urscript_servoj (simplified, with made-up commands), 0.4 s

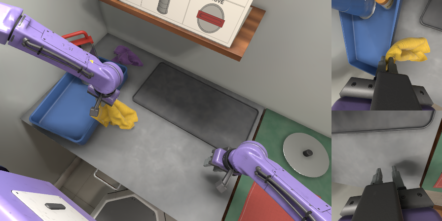R joints 93 48 56 106 -69 -57 56, 443 -166 88, -5 25 -97, 18 -95 -26, 30. L joints 121 42 29 118 -70 -78 96, 408 305 136, -6 35 -93, 15 -92 -36, 10. Torso joints 833. Base. Camera 219 -79 798, 40 22 -89, 55 -84 4
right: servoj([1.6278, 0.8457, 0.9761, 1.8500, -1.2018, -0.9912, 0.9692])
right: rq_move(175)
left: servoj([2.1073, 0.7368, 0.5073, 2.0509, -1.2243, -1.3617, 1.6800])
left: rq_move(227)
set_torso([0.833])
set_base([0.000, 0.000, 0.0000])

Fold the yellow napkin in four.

right: servoj([1.6311, 0.8468, 0.9764, 1.8524, -1.1994, -0.9946, 0.9709])
left: servoj([2.1316, 0.8374, 0.4204, 2.0451, -1.3175, -1.3438, 1.6089])
left: rq_move(235)
set_torso([0.832])
set_base([0.000, 0.000, 0.0001])
